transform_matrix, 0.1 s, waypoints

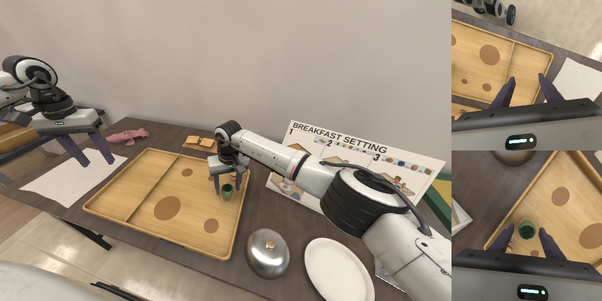R 491 122 883, 0 0 -100, -52 86 0, 68. L 364 522 1037, 0 0 -100, -45 89 0, 64. Base. Head 17 40. Camera 151 25 1376, 73 23 -64, 29 -96 0
right matrix: -0.855 -0.519 0.003 0.491 -0.519 0.855 0.002 0.122 -0.003 0.000 -1.000 0.883; gripper: 0.068
left matrix: -0.893 -0.449 -0.002 0.364 -0.449 0.893 0.003 0.522 0.001 0.003 -1.000 1.037; gripper: 0.064
base: 0.000 0.000 0.000
head: 0.299 0.700

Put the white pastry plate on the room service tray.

right matrix: -0.855 -0.518 -0.001 0.491 -0.518 0.855 0.008 0.122 -0.004 0.008 -1.000 0.920
left matrix: -0.898 -0.441 0.001 0.365 -0.441 0.898 0.002 0.521 -0.001 0.001 -1.000 1.037
head: 0.296 0.700
